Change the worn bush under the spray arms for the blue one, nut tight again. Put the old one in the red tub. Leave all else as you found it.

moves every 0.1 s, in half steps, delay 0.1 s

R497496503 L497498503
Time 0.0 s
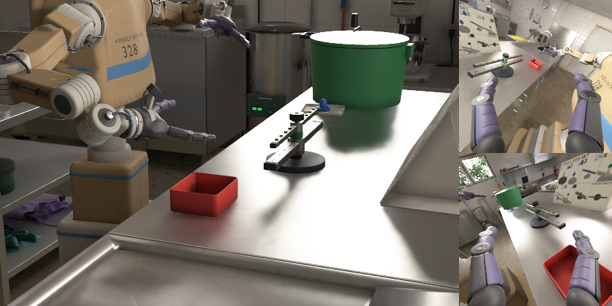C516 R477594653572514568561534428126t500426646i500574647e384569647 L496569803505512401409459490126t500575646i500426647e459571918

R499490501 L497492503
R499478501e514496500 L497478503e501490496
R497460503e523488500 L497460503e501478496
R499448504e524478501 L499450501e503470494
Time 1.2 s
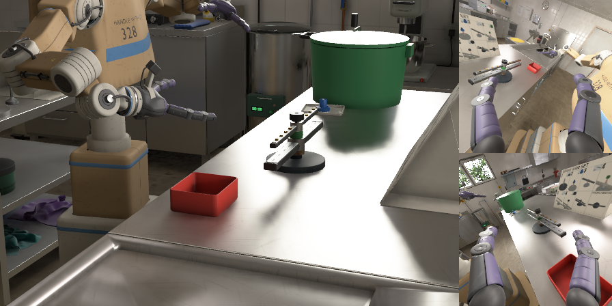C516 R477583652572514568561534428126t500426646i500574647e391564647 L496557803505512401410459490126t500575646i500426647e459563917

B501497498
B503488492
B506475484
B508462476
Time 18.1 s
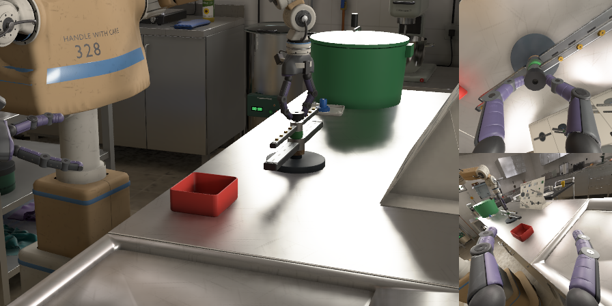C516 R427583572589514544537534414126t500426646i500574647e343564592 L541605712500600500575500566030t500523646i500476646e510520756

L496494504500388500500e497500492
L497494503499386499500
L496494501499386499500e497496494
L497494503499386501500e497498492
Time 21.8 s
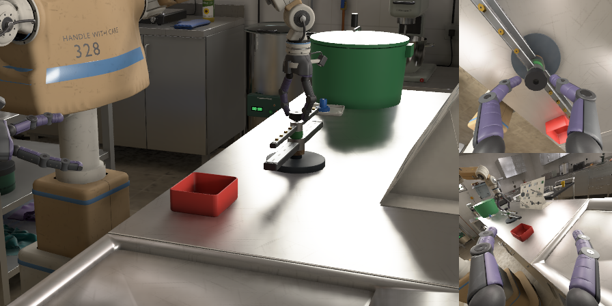C516 R426582572589514544537534414126t500426646i500574647e343564592 L540605712500600500547500412048t500532646i500468646e509517755

L497496503499614499500e501506496
L497498503500614500500
L499498504500606500500e498502493
L499498504500568500500
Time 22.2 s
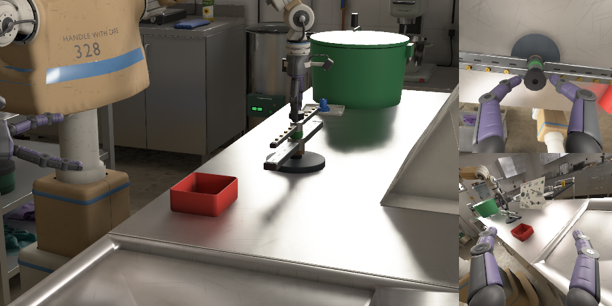C516 R426582572589514544537534413126t500426646i500574647e343564592 L540605712500600500462500408048t500532646i500468646e509516755

L499498504500530500500
hold
hold
Lt500495500i500505500
hold
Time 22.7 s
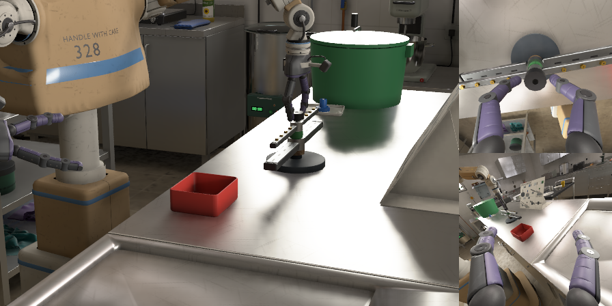C516 R426582572589514544537534414126t500426646i500574647e343564592 L540605712500600500450500414048t500532646i500468646e509517755

Lt500495500i500505500
Lt500495500i500505500
Lt500495500i500505500
Lt500499500i500505500
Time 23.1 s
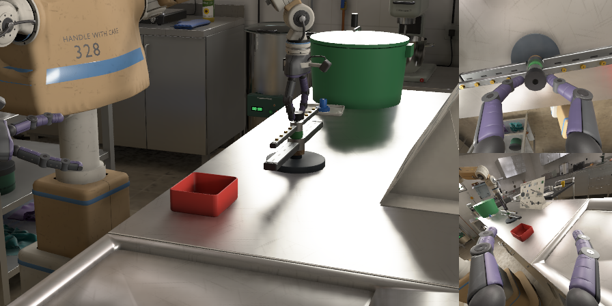C516 R426583572589514544537534414126t500426646i500574647e343564592 L540605712500600500450500414036t500526646i500474646e509517755

Lt500495498i500507498
Lt500487496i500519494
Lt500479492i500529488
Lt500478492i500530487
Lt500477491i500531486
hold
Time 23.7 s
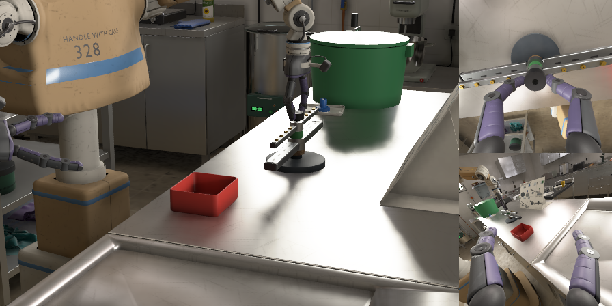C516 R426582572589514544537534414126t500426646i500574647e343564592 L540605712500600500450500413031t500524646i500476646e509517755

L499498504
hold
L499496504
L499494504
L499492504500492500500
L499492504500456500500
L499494504499414499500
L499494504499390499500
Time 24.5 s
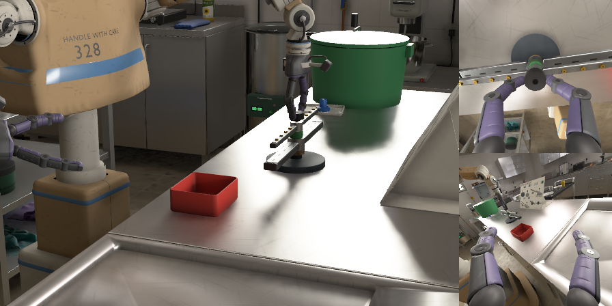C516 R427583572589514544537534414126t500426646i500574647e343564592 L540605712500600501460500408031t500524646i500476646e509517755

L499494504500388500500
L499494504500386500500e500506492
L499494504500386500500
L499494504500384500500e496496490
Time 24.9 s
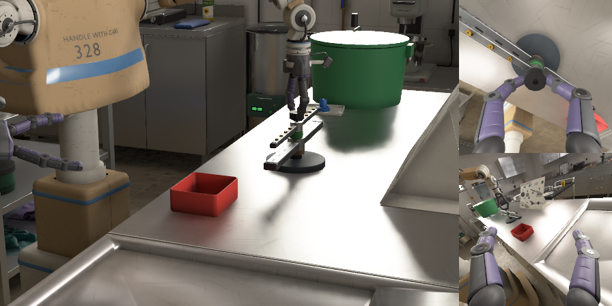C516 R426583572589514544537534414126t500426646i500574647e343564592 L541604712500600500546500411031t500524646i500476646e510520756

L499494504500386500500
L499492504500384500500e496496493
L497494503499386499500e499498496
L496494504499386499500e499496496
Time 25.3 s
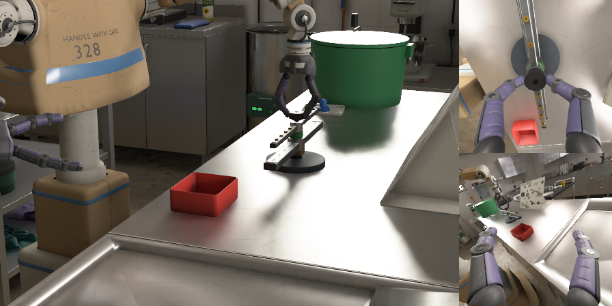C516 R426583572589514544537534414126t500426646i500574647e343564592 L541604712500600500593500462031t500524646i500476646e510520756

L496494504500386500500e497500492
L497494503499384501500e497500492
L497494503500384500500
L496494504500386500500e497498494
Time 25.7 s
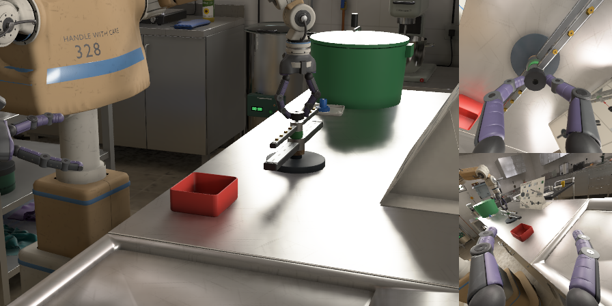C516 R427583572589514544537534414126t500426646i500574647e343564592 L541604712500600500591500541031t500524646i500476646e510520756

L496494504500386500500
L497494503500384500500e497500494
L497494503499384501500e497498494
L497492503500386500500e496496493
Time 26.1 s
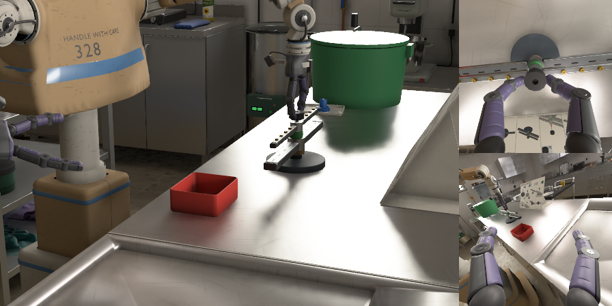C516 R427583572589514544537534414126t500426646i500574647e343564592 L541604712500600500524500597031t500524646i500476646e510520756

L497494503500386500500e497500492
L497494503500386500500e499502496
L497494503499384499500e499498496
L497494503499384499500
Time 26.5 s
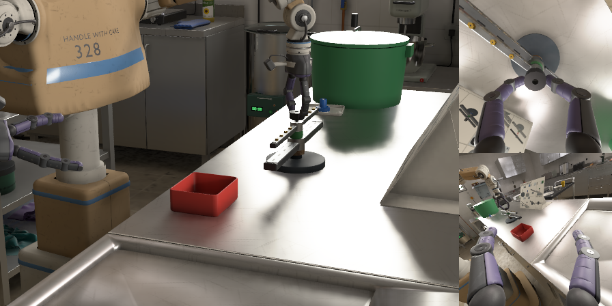C516 R426583572589514544537534414126t500426646i500574647e343564592 L541604712500600500455500589031t500524646i500476646e510520756

L497494503500392500500e497500494
L497494503499432501500
L497494503500472500500
hold
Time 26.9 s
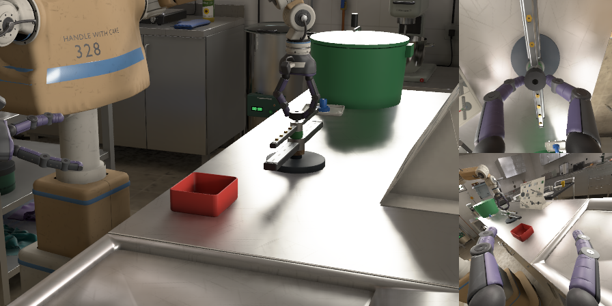C516 R426583572589514544537534414126t500426646i500574647e343564592 L541604712500600500408500540031t500524646i500476646e510520756

hold
Lt500483494i500524491
L497496503t500494499i500509498
L497498503t500501500i500499500
L497500503500508500500t500503500i500497500
L497500503500544500500t500505500i500496500
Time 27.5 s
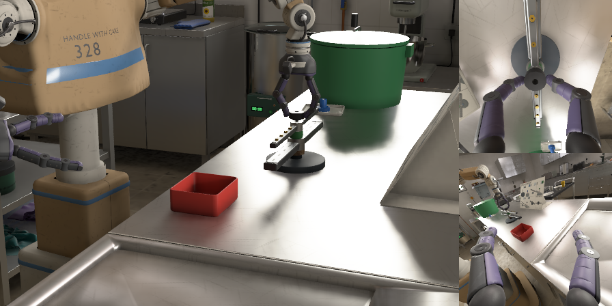C516 R426582572589514544537534414126t500426646i500574647e343564592 L540604712500600500408500538034t500525646i500474647e510520756

L499500504500586500500t500507500i500493500
L500498506500608500500i500495500
L499498504500614500500
L497498503500614500500
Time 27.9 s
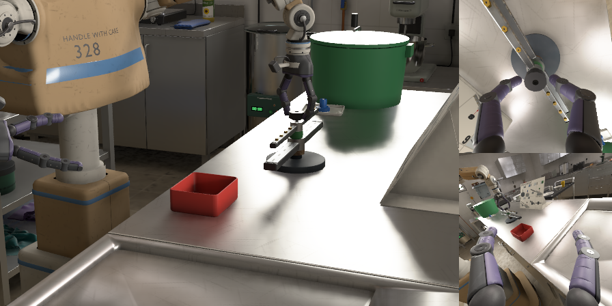C516 R426583572589514544537534413126t500426646i500574647e343564592 L540605712500600500453500588048t500532646i500468647e509517755

L499498504500616500500e497498492
L499498504500614500500e500506494
L499498504500612500500
L499498504500614500500e498502493
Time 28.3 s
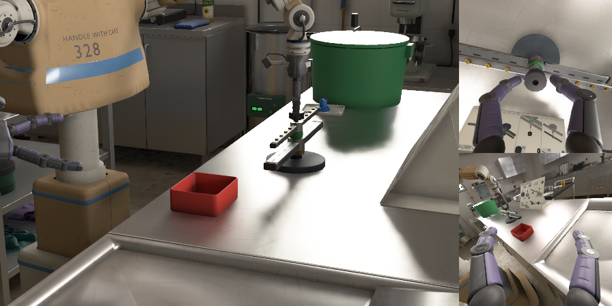C516 R426583572589514544537534413126t500426646i500574647e343564592 L540605712500600500533500595048t500533646i500468647e509517755

L499496504500612500500e501506496
L497498503500616500500
L497498503500616500500e500504492
L497498503500612500500
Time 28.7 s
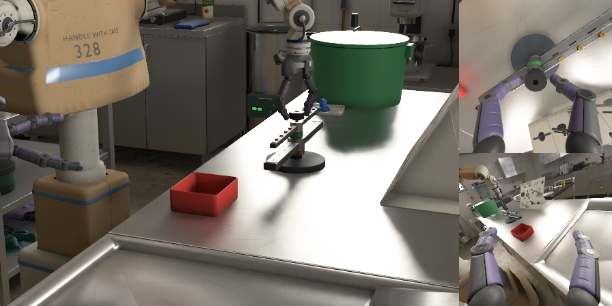C516 R426583572589514544537534414126t500426646i500574647e343564592 L540604712500600500591500542048t500533646i500468647e509516755

L499498504500614500500e500506494
L500498503500614500500
L499498504500614500500e500506494
L499496504500616500500
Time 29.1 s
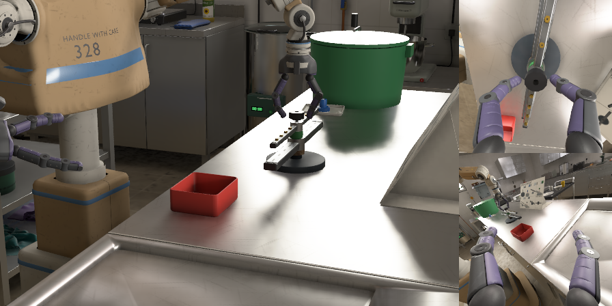C516 R426583572589514544537534413126t500426646i500574647e343564592 L541605712500600500597500474048t500533646i500468647e509517755

L499498504500614500500e500506494
L499498504499616499500e501506496
L497498503499616499500e501506499
L499498504500614500500
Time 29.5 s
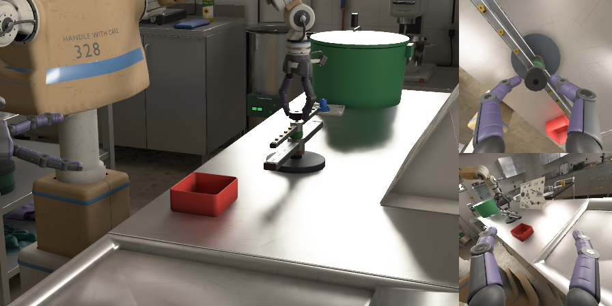C516 R426583572589514544537534414126t500426646i500574647e343564592 L540605712500600500547500412048t500533646i500468647e509517755

L497498503500614500500e498502490
L497498503500614500500
L499498504500608500500e501506496
L499498504500570500500
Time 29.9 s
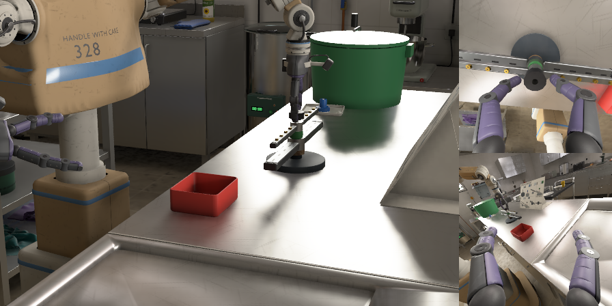C516 R426583572589514544537534414126t500426646i500574647e343564592 L540605712500600500469500405048t500533646i500468647e509516755

L499498504500528500500
hold
hold
Lt500495500i500505500
hold
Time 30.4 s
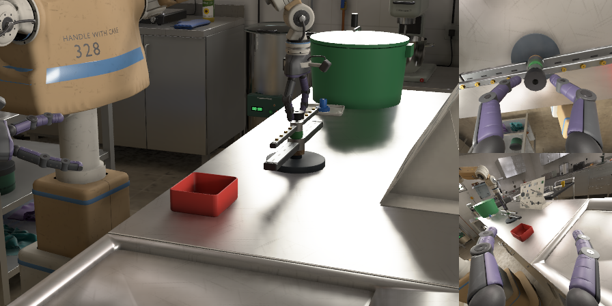C516 R426583572589514544537534414126t500426646i500574647e343564592 L540605712500600501449501414048t500533646i500468647e509517755

L500496503t500495500i500505500
Lt500495500i500505500
Lt500495500i500505500
Lt500499500i500505500
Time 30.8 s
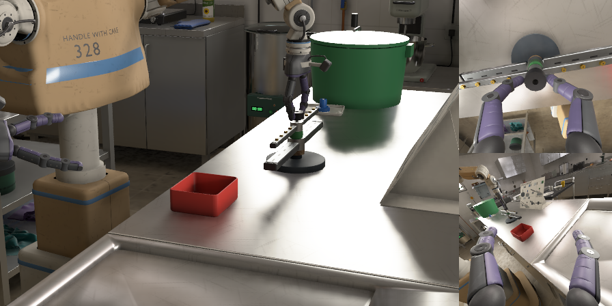C516 R426582572589514544537534414126t500426646i500574647e343564592 L541604712500600501450501414037t500527646i500473647e509517755

Lt500492498i500511497
Lt500484494i500523491
Lt500477491i500532486
hold
L499498504t500477491i500532486
hold
L499496504
L499494504
L499494504499492499500
L497494503499454499500
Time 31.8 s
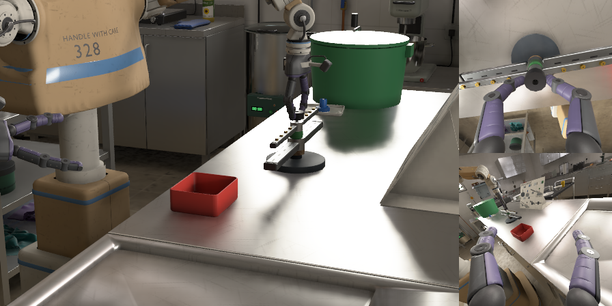C516 R426583572589514544537534414126t500426646i500574647e343564592 L541604712500600501450501414031t500524646i500476646e509517755

L497494503500414500500
L497494503499392501500
L497494503500386500500
L499494504500386500500e500508494
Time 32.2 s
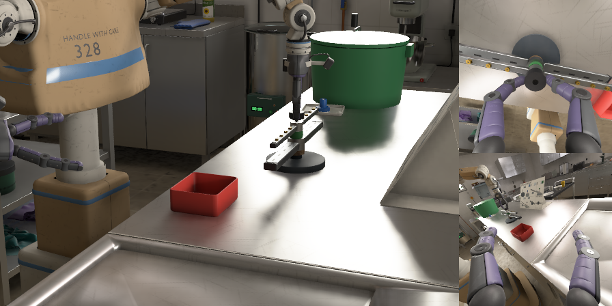C516 R427582572589514544537534414126t500426646i500574647e343564592 L541604712500600500508500400031t500524646i500476646e510520756

L497494503500386500500e497500494
L497494503499384499500e497496494
L497494503499386499500
L497494503500384500500e497500494
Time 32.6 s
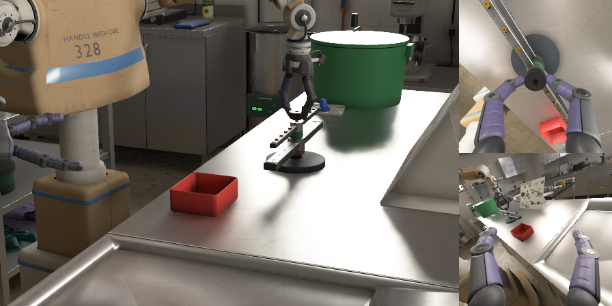C516 R426582572589514544537534414126t500426646i500574647e343564592 L541604712500600500570500429031t500524646i500476646e510520756

L499494504499386501500e497498492
L497494503500386500500e496496490
L497494503500384500500e497500492
L497494503500386500500e497498494
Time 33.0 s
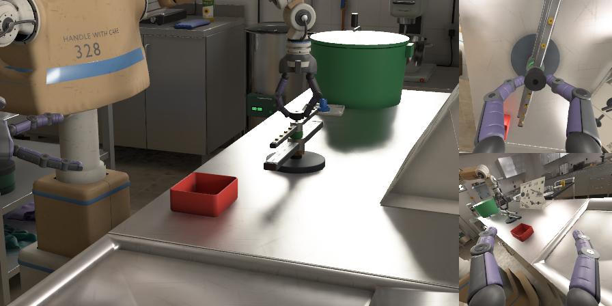C516 R426583572589514544537534414126t500426646i500574647e343564592 L541604712500600500600500502031t500524646i500476646e510520756

L497494503499384499500
L497494503500384500500e499502496
L497494503500384500500e496496493
L497494503500386500500
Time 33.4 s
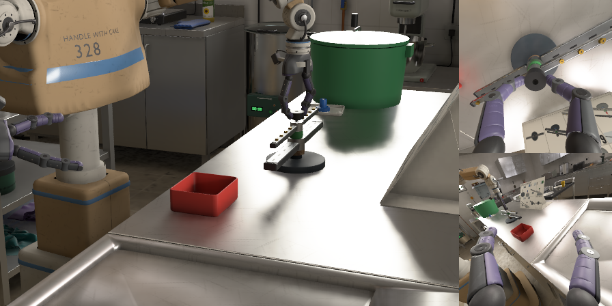C516 R426582572589514544537534414126t500426646i500574647e343564592 L541604712500600500568500574031t500524646i500476646e510520756

L497494503500384500500e499502496
L499494504499384499500e498500493
L499494504500386500500e497498494
L497494503500386500500e497500494
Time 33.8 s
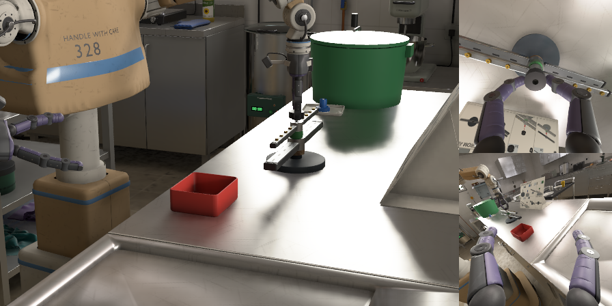C516 R426583572589514544537534413126t500426646i500574647e343564592 L541604712501600500483500599031t500524646i500476646e510520756

L499494504500384500500e497500492
L499494504499386499500e500504494
L499494504499394499500e499500496
L499496504500430500500
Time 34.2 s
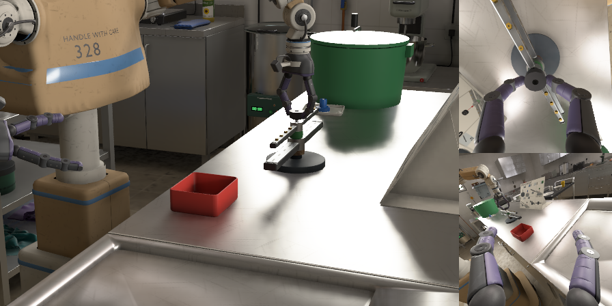C516 R426583572589514544537534413126t500426646i500574647e343564592 L541604712500600500424500565031t500524646i500476646e510520756

L499498504500470500500
hold
hold
L494480503500508500500
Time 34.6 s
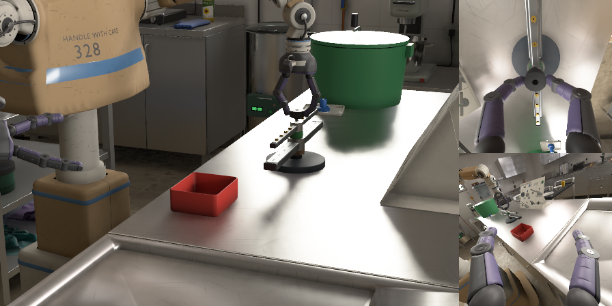C516 R426583572589514544537534414126t500426646i500574647e343564592 L541603712501600500407500537031t500524646i500476646e510520756

L487464496500516500500
L469470478500524500500
L449492461500530500500
L433510449500536500500
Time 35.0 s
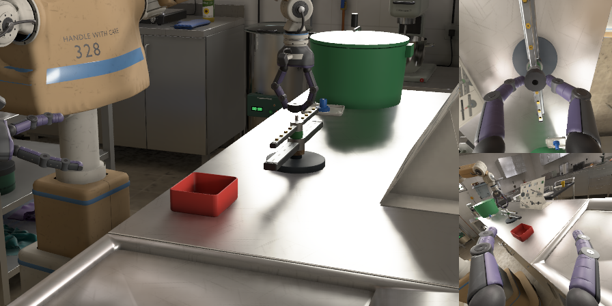C516 R426582572589514544537534414126t500426646i500574647e343564592 L537599709501600500412500548030t500523646i500477646e508516754

L429520444499538501500
L423526442499540501500e484506454
L423526442500540500500
L421526440500538500500
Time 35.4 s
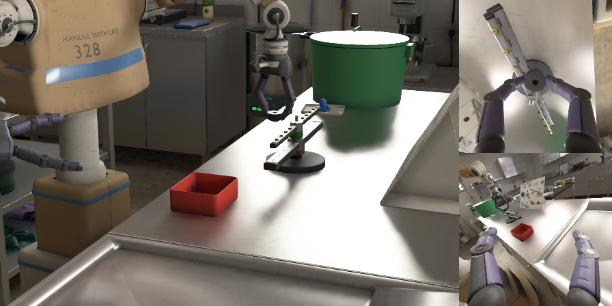C516 R426582572589514544537534414126t500426646i500574647e343564592 L522603697501600500429500570030t500523646i500476646e505517746

L421528440499536501500
L421534440499538501500
L426540442499538501500
L436544451500540500500
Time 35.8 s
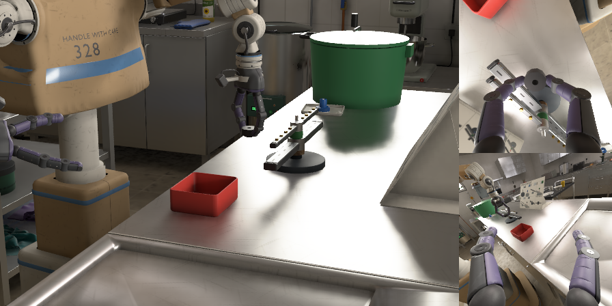C516 R426583571589514544537534413126t500426646i500574647e343564592 L508609686500600500447500585030t500523646i500476646e501520737

L450546462500538500500
L467548476499538501500
L480552486497538500500e481524473
L491560497499534499500e487530479
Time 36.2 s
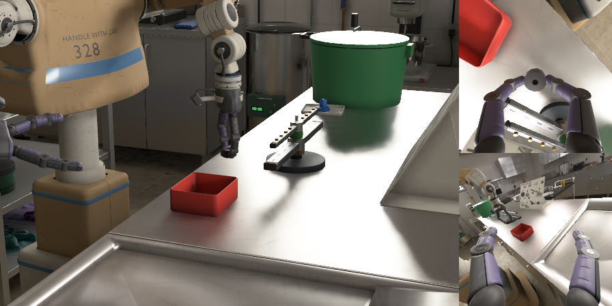C516 R426583571589514544537534413126t500426646i500574647e343564592 L497621676500600501475499597030t500523646i500476646e495528726

L496562501499528499500
L499550504500516500500
L500536503e500540492
L500518503
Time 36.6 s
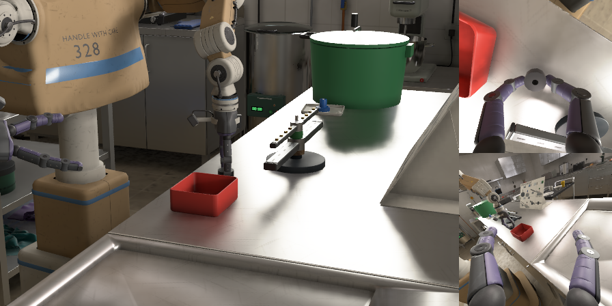C516 R426583572589514544537534413126t500426646i500574647e343564592 L496631676500600501491499600030t500523646i500476646e494533724

hold
L499498504
hold
Lt500484494i500524491
